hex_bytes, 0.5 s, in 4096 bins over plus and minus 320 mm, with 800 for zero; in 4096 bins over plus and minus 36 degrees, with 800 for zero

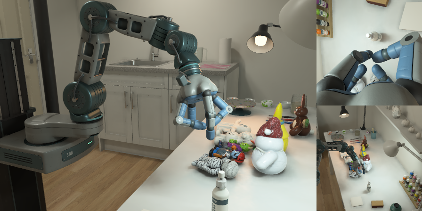R 128 268 710, 25 86 -45, -32 51 80, 2, tips 0 0 158, 21 0 124, 0 21 124, -21 0 124. Camera 1244, -1 26 97, 100 2 0

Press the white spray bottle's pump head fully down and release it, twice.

81A77B8AF800800800FD4800800800800800800800800800800800800
